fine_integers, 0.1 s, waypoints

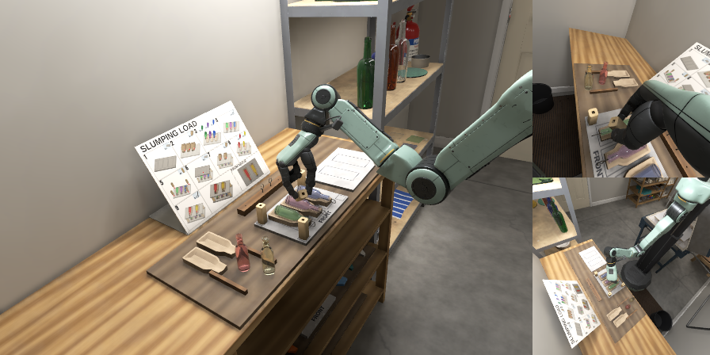R 626 -8 126, -23 15 -96, 74 66 -7, 8, tips 19 37 148, 21 74 150, 8 54 76, -14 51 67. Base. Camera 219 786 697, 47 -73 -50, -86 -49 -10
62606,-823,12603,-11846,-26123,-596,812,1946,3663,14840,2128,7393,15012,786,5378,7589,-1351,5113,6732,0,0,0

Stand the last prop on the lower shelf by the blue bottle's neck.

60781,-5680,12693,-14058,-22318,-2622,0,2057,4933,14505,2299,6185,14656,784,5379,7579,-1348,5117,6723,-32,0,-3
